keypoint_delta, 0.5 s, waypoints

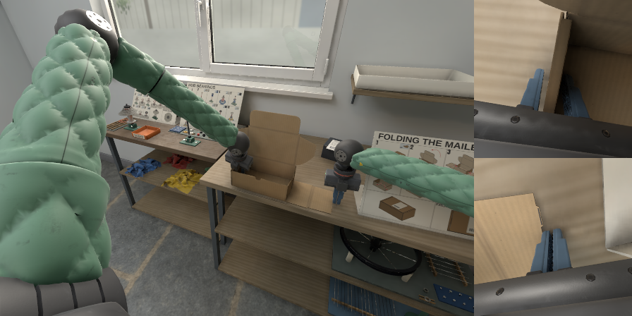R 379 554 594, 5 100 -2, 93 -5 -37, 4. L 11 545 779, 4 90 43, 88 18 -45, 27. Base. Camera 1327, 0 52 85, 100 0 0

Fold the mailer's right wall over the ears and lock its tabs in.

R495499500499500508508499505 L497507500504498503504499503 B500500500
